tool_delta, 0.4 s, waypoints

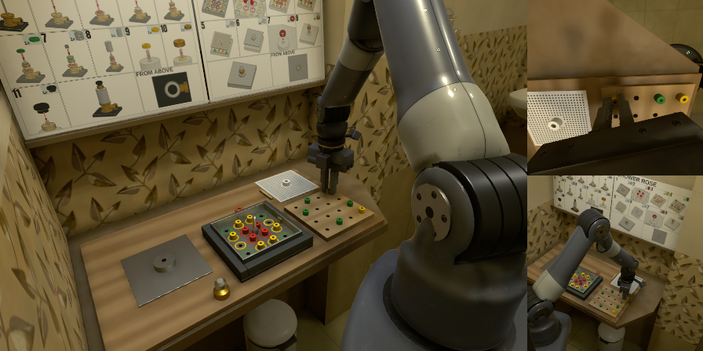R 157 451 759, 1 100 -1, 75 -1 -66, 14. Base. Camera 492, -2 47 88, 100 5 0

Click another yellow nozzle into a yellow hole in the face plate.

R500499487500500500486 B500500500
